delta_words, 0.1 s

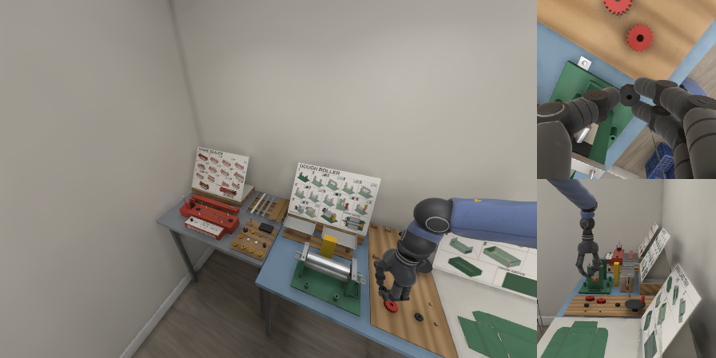R 415 691 322, -1 100 1, 8 1 -100, 13, tips 0 -18 176, 15 18 177, -15 17 178. Base. Camera 829, 0 56 83, 100 1 0

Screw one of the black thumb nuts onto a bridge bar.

R left 26 up 36 away 18 ccw 14 close 12t500510496i500493498m500494498 B500500500
